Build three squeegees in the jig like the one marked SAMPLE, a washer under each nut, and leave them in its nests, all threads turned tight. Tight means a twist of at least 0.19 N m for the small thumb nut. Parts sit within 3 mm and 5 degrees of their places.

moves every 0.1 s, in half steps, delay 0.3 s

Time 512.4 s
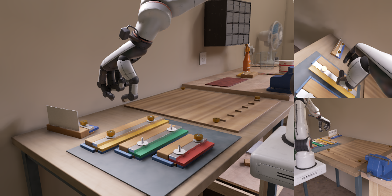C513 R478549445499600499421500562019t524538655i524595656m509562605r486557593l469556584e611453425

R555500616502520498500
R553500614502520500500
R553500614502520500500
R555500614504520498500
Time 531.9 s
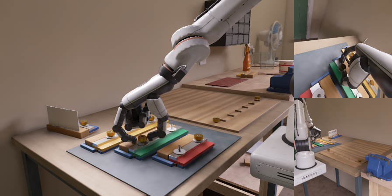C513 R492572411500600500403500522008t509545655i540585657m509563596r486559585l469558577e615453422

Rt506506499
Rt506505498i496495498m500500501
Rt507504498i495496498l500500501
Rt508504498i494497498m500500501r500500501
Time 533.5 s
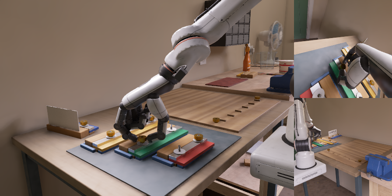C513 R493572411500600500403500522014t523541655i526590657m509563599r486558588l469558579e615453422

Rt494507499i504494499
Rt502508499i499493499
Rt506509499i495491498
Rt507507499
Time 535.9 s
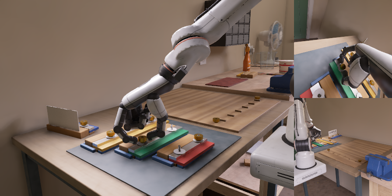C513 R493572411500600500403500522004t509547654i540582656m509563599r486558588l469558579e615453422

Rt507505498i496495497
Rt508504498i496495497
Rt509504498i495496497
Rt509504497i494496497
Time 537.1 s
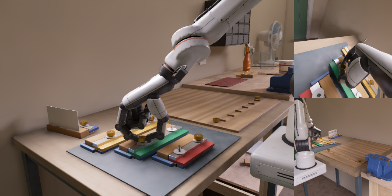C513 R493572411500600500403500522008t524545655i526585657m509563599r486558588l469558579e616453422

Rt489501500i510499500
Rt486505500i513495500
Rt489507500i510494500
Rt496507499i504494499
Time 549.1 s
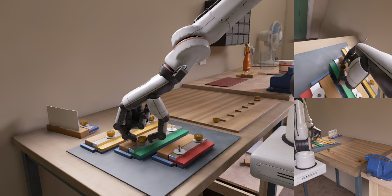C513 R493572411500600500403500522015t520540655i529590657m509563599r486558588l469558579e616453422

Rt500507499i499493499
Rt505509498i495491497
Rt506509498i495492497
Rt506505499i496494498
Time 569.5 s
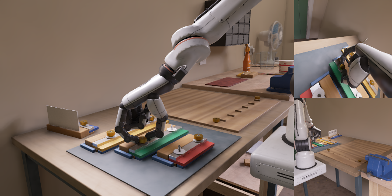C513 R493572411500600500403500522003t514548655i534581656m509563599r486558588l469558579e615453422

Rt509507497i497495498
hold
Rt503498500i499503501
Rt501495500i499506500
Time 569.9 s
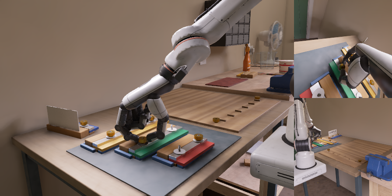C513 R493572411501600500403500522007t522545655i527584656m509563599r486558588l469558579e616453422

Rt500496500i501506500
Rt495499500i506503500
Rt489502500i511498500
Rt486505500i513495500
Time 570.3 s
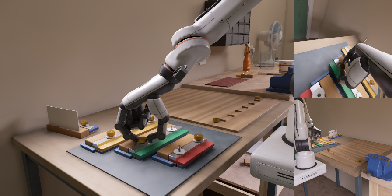C513 R493572411500600500403500522013t524541655i525588657m509563599r486558588l469558579e616453422

Rt490506500i509494500
Rt497507499i502493499
Rt503509498i496492498
Rt506509498i494491497
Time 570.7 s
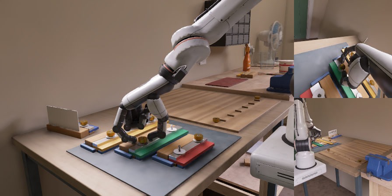C513 R493572411500600500403500522008t509545655i540585657m509563599r486558588l469558579e615453422

Rt506506499i496494498
Rt507505499i497495498
Rt507504498i496496497
Rt508504497i495496497
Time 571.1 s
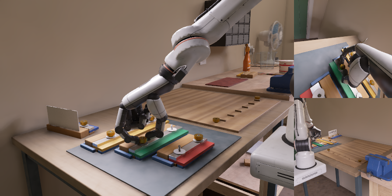C513 R493572411500600500403500522000t511550655i537580656m509563599r486558588l469558579e615453422

Rt509504497i494497497
Rt510505497i494496497
Rt510506497i495496497
Rt509506497i496495497
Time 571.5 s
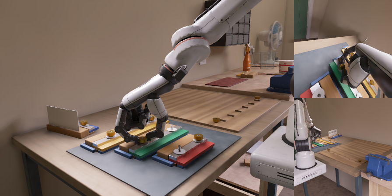C513 R493572411500600500403500522004t515547655i533582656m509563599r486558588l469558579e615453422

Rt508507498i498495498
Rt504499500i498502500
Rt502496500i499505501
Rt501496499i500506500
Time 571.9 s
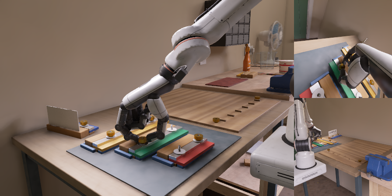C513 R493572411500600500403500522007t522545655i526584656m509563599r486558588l469558579e615453422

Rt497497500i504504500
Rt490501500i509500500
Rt486504500i512496500
Rt488506500i511494500
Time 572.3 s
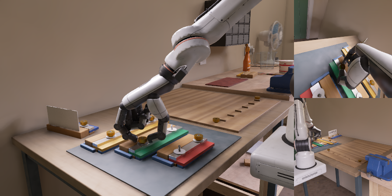C513 R493572411500600500403500522015t523540655i527590656m509563599r486558588l469558579e615453422

Rt495507499i505494499
Rt502508499i499492498
Rt506509498i495491497
Rt507507499
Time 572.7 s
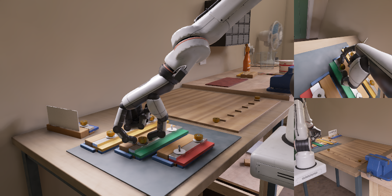C513 R493572411500600500403500522008t509545655i540585657m509563599r486558588l469558579e615453422

Rt506505499i496495498
Rt507505498i496496498
Rt507504498i495496498
Rt509504498i495496498
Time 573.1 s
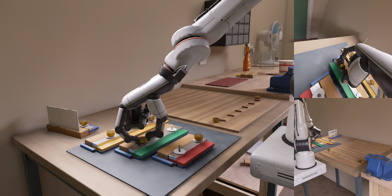C513 R493572411500600500403500522001t512550655i537580656m509563599r486558588l469558579e615453422

Rt510504497i495496497
Rt510505497i494496497
R504504496t510506497
Rt508507497i496495497
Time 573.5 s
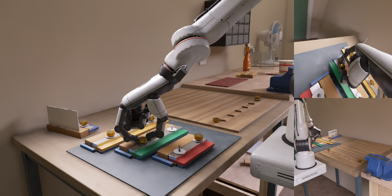C513 R493572411500600500403500522005t516546655i532583657m509563599r486558588l469558579e615453422

Rt504500500i497502501
Rt503497500i499504501
Rt502495500i500506501
Rt499497500i502504500
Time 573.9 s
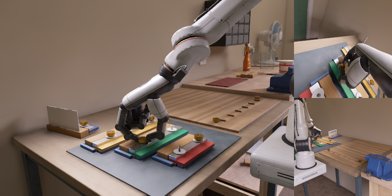C513 R493572411500600500403500522008t522544655i525584656m509563599r486558588l469558579e615453422

Rt493499500i507501500
Rt488503500i512497500
Rt487506500i513495500
Rt492507499i508494499
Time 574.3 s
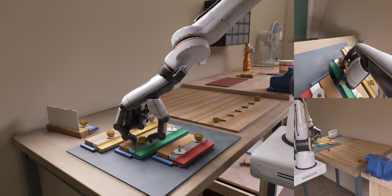C513 R492572411500600500403500522015t521540655i528589657m509563599r486558588l469558579e615453422

Rt499507499i501493499
Rt504509498i495492497
Rt506509498i494492497
Rt506506499
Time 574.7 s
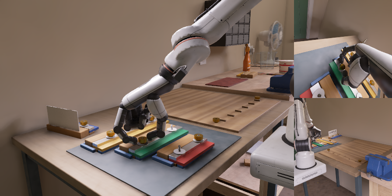C513 R493572411500600500403500522004t509548654i540582656m509563599r486558588l469558579e615453422

Rt507505499i497495498
Rt508504498i496496497
Rt509504497i495496497
Rt509504497i494496497
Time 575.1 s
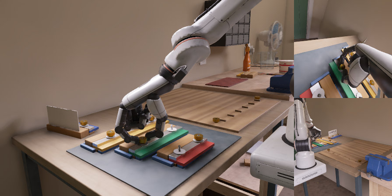C513 R493572411500600500403500522001t511550655i537581656m509563599r486558588l469558579e615453422

Rt510505497i494496497
Rt510505497i495495497
Rt509506497i496495497
Ri498495498
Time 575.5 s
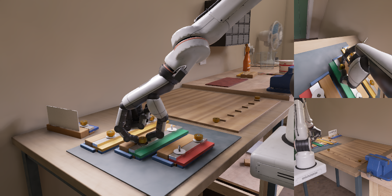C513 R493572411500600500403500522006t517546655i531583656m509563599r486558588l469558579e615453422

Rt503498500i498503500
Rt502495500i500506500
Rt500496500
Rt495498500i505503500
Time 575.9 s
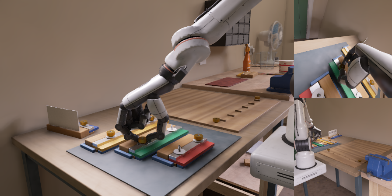C513 R493572411500600500403500522008t523544655i526585656m509563599r486558588l469558579e615453422

Rt489502500i510499500
Rt487505500i513495500
Rt490506500i510494500
Rt496507500i503493500
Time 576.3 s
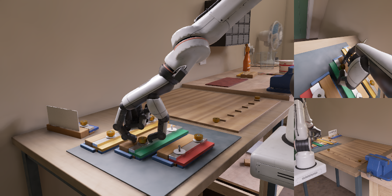C513 R492572411500600500403500522014t518541655i531590656m509563599r486558588l469558579e615453422

Rt502508499i497492499
Rt506509498i495491498
Rt507506499
Rt506505498i496495497
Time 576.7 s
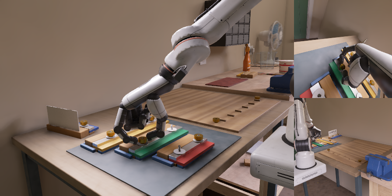C513 R493572411500600500403500522002t510549655i539581656m509563599r486558588l469558579e615453422

Rt507504498i495496497
Rt508504498i495496497
Rt509504498i495496497
Rt510504497i495496497
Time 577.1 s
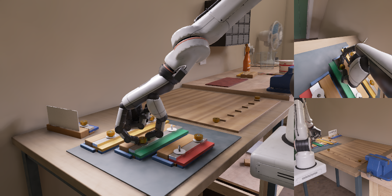C513 R493572411500600500403500522002t512549655i536581657m509563599r486558588l469558579e615453422

Rt510505497i494495497
Rt509506497i495495497
Rt508507497
Rt504499499i498502500
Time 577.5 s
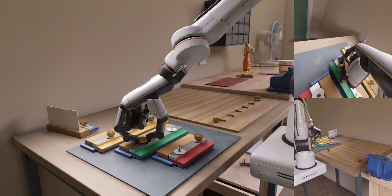C513 R493572411501600500403500522006t519546655i530584657m509563599r486558588l469558579e615453422

Rt502496499i499504500
Rt501495500i499505500
Rt497497500i503504500
Rt491500500i508501500
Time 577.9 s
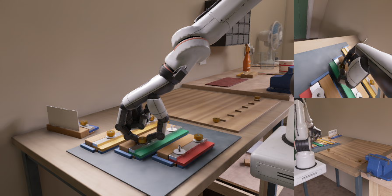C513 R493572411500600500403500522010t524543655i526586657m509563599r486558588l469558579e615453422

Rt487504500i513497500
Rt487506500i512494500
Rt493507500i506494500
Rt500508499i499493499
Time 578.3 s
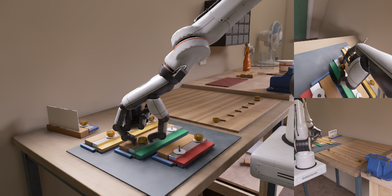C513 R493572411500600500403500522013t515541655i534589657m509563599r486558588l469558579e615453422

Rt505509498i495491497
Rt506508498i495492497
Rt506505499i496494498
Rt507504499i496495498
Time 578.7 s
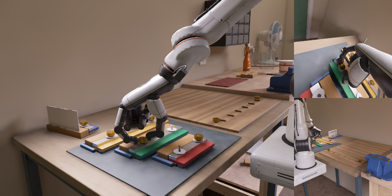C513 R493572411500600500403500522000t510550654i538581656m509563599r486558588l469558579e615453422

Rt508503498i496496497
Rt509503498i495496497
Rt509504497i494496496
Rt510504497i494496497
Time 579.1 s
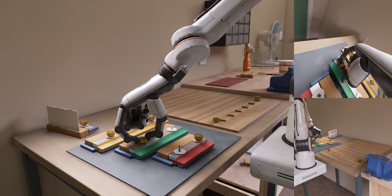C513 R492572411500600500403500522002t513549655i536581657m509563599r486558588l469558579e615453422

Rt509505497i495495497
Rt508506497i496495497
hold
Rt503498500i499503500
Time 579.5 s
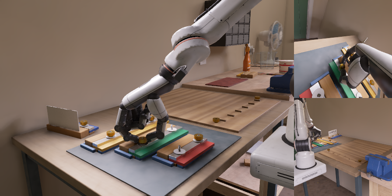C513 R493572411501600500403500522006t519546655i529584656m509563599r486558588l469558579e615453422

Rt502495500i500506500
Rt499495500i501505500
Rt494498500i506502500
Rt488502500i511498500
